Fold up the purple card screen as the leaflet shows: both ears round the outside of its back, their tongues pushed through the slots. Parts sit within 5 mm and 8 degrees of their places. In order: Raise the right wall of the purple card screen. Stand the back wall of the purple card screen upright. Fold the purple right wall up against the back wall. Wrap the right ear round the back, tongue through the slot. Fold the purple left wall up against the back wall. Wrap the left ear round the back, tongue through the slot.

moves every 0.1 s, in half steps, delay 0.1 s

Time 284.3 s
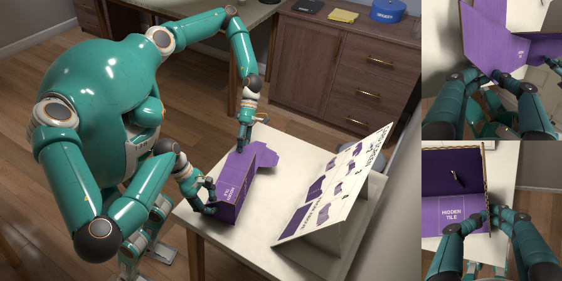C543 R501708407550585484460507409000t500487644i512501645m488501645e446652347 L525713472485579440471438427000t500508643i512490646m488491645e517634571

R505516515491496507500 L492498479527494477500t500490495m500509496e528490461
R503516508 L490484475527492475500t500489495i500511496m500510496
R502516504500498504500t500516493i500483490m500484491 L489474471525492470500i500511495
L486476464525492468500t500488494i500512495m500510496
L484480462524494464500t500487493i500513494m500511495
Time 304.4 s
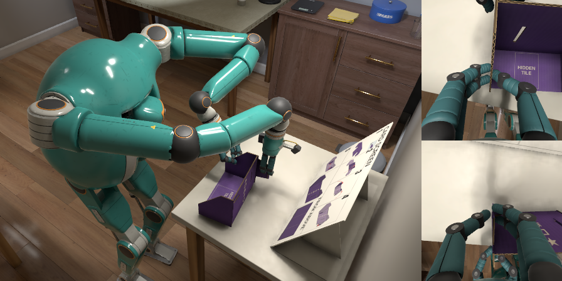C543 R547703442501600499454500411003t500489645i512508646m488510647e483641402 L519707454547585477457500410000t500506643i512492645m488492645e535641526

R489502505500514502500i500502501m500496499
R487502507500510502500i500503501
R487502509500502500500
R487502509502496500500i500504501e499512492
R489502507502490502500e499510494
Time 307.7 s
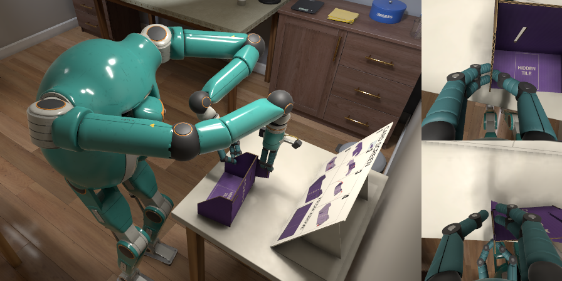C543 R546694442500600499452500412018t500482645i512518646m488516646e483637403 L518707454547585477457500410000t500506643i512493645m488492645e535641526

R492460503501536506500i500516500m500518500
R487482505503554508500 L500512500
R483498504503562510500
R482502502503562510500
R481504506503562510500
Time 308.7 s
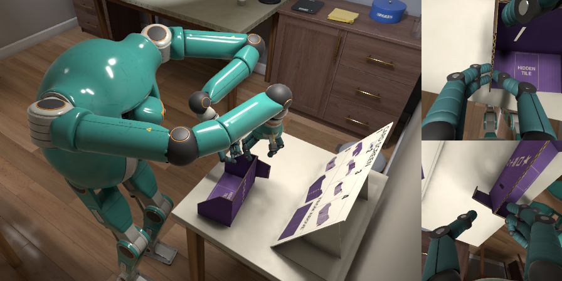C543 R538689445490599511401491491052t500465646i512534646m488534646e482638396 L518707454547585477457500410000t500506643i512493645m488492645e535641526

R500500500500502502500 Lt500485492m500514494
hold
hold
hold
R500526498500498500500
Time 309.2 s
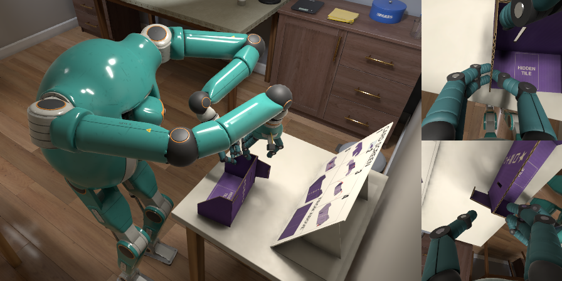C543 R538689445489599511401490492052t500465646i512534646m488534646e482637397 L518707454547585477457500410000t500506643i512493645m488492645e535641526

R498550496500496500500
R498558496
R500554498502498498500
R500550498
R500542496500502500500t500501499
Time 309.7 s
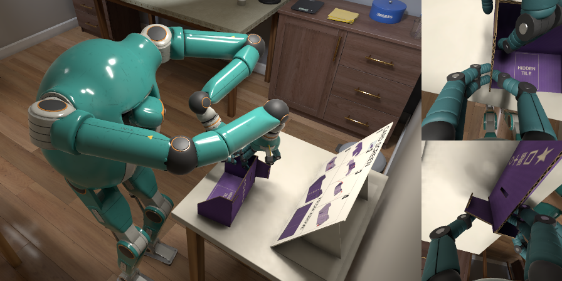C543 R537703445490599511401491490052t500465646i512534646m488534646e481645396 L518707454547585477457500410000t500506643i512493645m488492645e535642526

R497528492502522500500t500504499i500497500m500497500 L500514500
R495512487504540500500t500502500i500498500e487522467 L498514498
R495504485506540501500t500505500i500496500m500496500
R495506487506532501500t500510498i500493499m500493499 L498512498
R495506489506526501500t500516496i500488498m500488498
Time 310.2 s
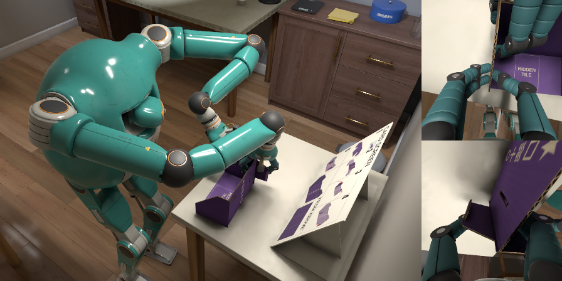C543 R536707442494598517402490517044t500469645i512530646m488531646e479650389 L518707453547585477457500410000t500506643i512493645m488492645e535642525

R493506491506524501500t500517495i500488497m500487497
R493506493506524499500t500514496
R494506495504524498500t500511498i500495499m500489498
R496504500502514500500t500506500i500499501m500494500
R498502502t500502501i500502502m500497501 Li500517491m500516493
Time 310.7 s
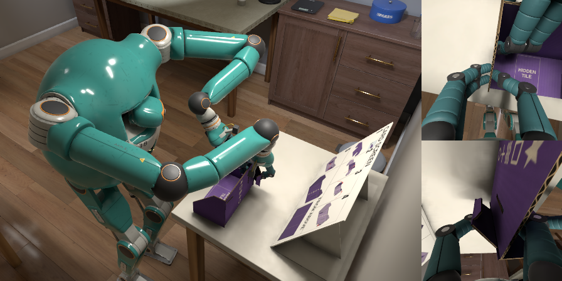C543 R535708440498597522407490535023t500481643i512518644m488522645e476652383 L518707453547585477457500410000t500506643i512493645m488491645e535642525

Rt500499501i500504502m500500501
Rt500498501m500501501
Rt500497501i500503501m500502501
Ri500503501
Rt500498500m500503500
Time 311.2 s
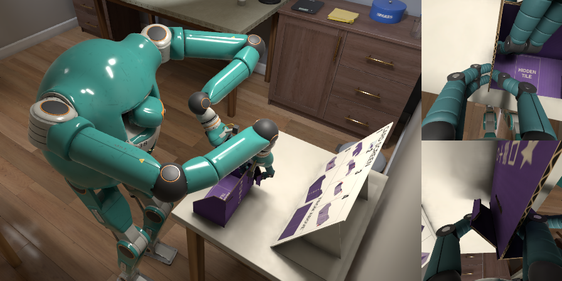C543 R535708440498597522407490536029t500476645i512522646m488522646e476652383 L518707453547585477457500410000t500506643i512493645m488491645e535642525

Ri500502500
Rm500503501
hold
Ri500501500
Rt500500501
R496502498500502500500 L498514500502506502500
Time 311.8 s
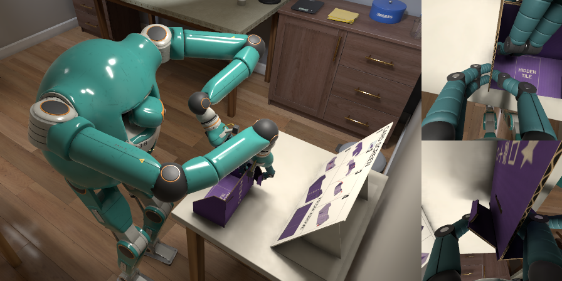C543 R535708440498597522407490535033t500474645i512525646m488523646e476653383 L518707453547585477457500410000t500506643i512493645m488491645e535642525

R493502493t500502500 L498514498502510502500
R493504491502510500500t500509497i500494499m500496499 L496512498502512502500
R493506491504518500500t500518494i500488497m500489497 L496514498500514502500
R492504495504520500500t500524491i500483495m500483495 L498514498500510502500
R494504501504518498500t500520492m500486495 L498514498502504502500
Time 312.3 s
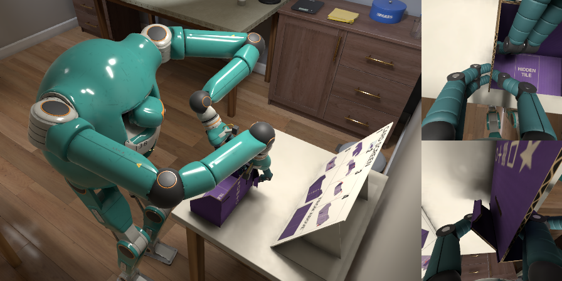C543 R533709438501597524411489545016t500483643i512515644m488517644e473654378 L517707453545585472448500415000t500506643i512493645m488492645e535641528

R494502503504518498500t500519493i500489497m500487496
R494500503504516498500i500489497m500490497
R498498504i500490497
R500498504502502500500t500513494i500491497m500492498
Rt500514494i500491497
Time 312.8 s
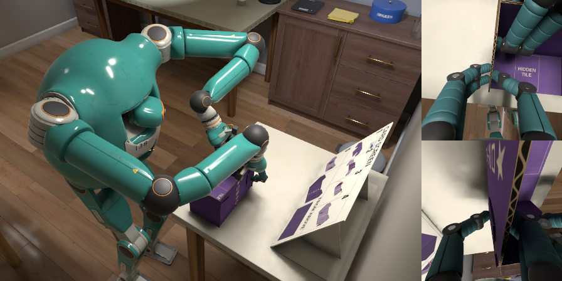C543 R532709438504596526417489554002t500490642i512508643m488509643e471656376 L517707452545585473448500415000t500506643i512493645m488491645e535641527

Rt500515494
R500500504t500515493i500490496m500492497
Rt500516493i500489496m500491497
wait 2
Rt500513494i500491496m500492497 Lt500489495i500514493m500513495
Rt500505498i500497499m500497499 Lt500496498i500506497m500505498
Rt500499500i500501500m500501500 Lt500501500i500499500m500499500
Rt500498500i500502500m500502500 Lt500502500i500498500m500498500
Rt500497500i500503500m500504500 L498510500t500503500i500497500m500498500
Rt500497500i500504500m500505501 Lt500504500i500497500m500497500
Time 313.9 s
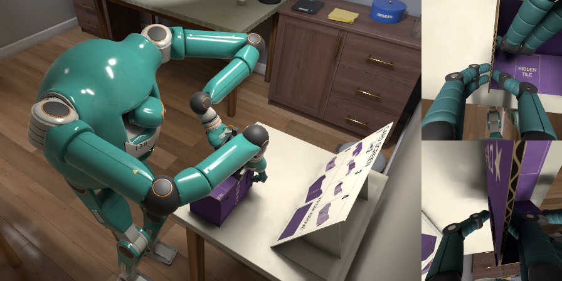C543 R532709439504596526417489554006t500487643i512510644m488510644e472656375 L517709452544586473448500415003t500508643i512489645m488489645e535642527

Rt500491501i500509501m500511502 Lt500513502i500488501m500488501
Rt500491501i500510502m500511502 Lt500514502i500488501m500489501
Rt500493502i500509502m500508502
Rt500496501m500505501 Lt500506501m500496501
Li500498500
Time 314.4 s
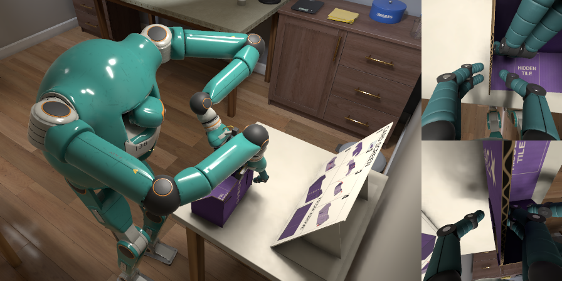C543 R532709439504596526417489554028t500477645i512522646m488522646e472656376 L517709452544586473447500415030t500524645i512477646m488477646e535642527

Lt500502500
R500500500 L500500500
R498490496 L500486500504500504500
R497472492 L500470500507500511500
R497444492 L500446502512500519500
R497420494t500496500i500505500m500504500 L498428504517500526500
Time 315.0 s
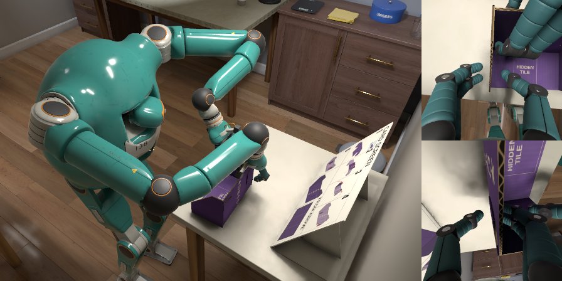C543 R531705438504596526417489554029t500477645i512522646m488523646e471654375 L517704453539589476447500415032t500525645i512476646m488477647e535639527

R495410493t500494500i500506500m500505500 L499420512513502527500e493428527
R491412493 L504420522506506525500e486436555
R478428482 L516430538500506522500e478450576
R461444466 L529440549500506524500
R447458450 L537448554500506524500
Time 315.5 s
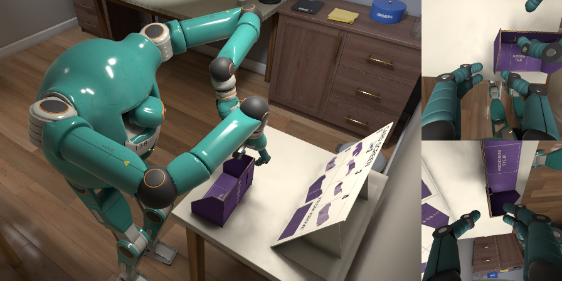C543 R526681433505596526417489554040t500471645i512528646m488528646e470642368 L520682461514597482444493417032t500525645i512476646m488477647e530620544

R440466440 L539454554498506522500
R434472435 L526472539499504514500
R432472437 L511490515
R432472437
R434472437 L500500500502500500500
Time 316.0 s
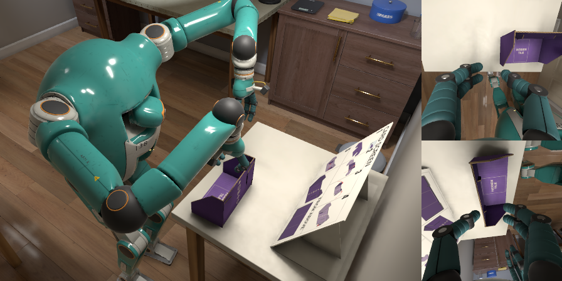C543 R508672416505596526417489554040t500471645i512528646m488528646e454638350 L525675469504598480443486419032t500525645i512476646m488477647e525617555

R434472437
R438472441
R460482462
R485494486
L502502500
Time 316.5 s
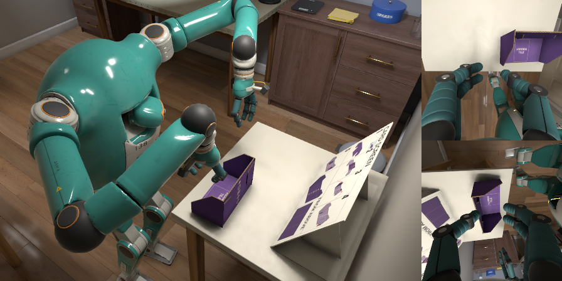C543 R496667404505596526417489554040t500471645i512528646m488528646e440635341 L525675469504598481443486419032t500525645i512476646m488477647e525617555

R502502500
hold
hold
R500500500
hold
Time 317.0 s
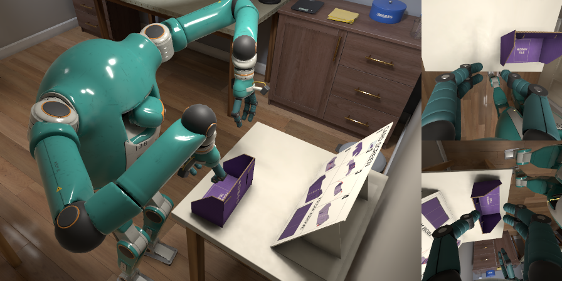C543 R496667404504596526417489554040t500471645i512528646m488528646e440635341 L525675469504598481443486419032t500525645i512476646m488477647e525617555

hold
hold
hold
hold
hold
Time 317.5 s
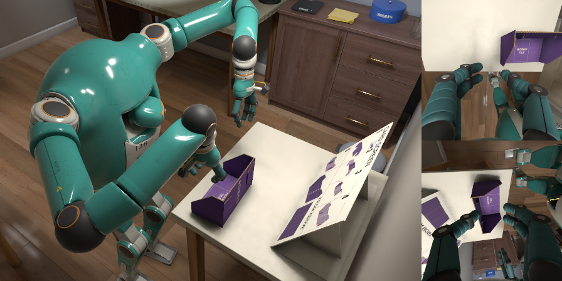C543 R496667404504596526417489554040t500471645i512528646m488528646e440635341 L525675469504598481443486419032t500525645i512476646m488477647e525617555

done
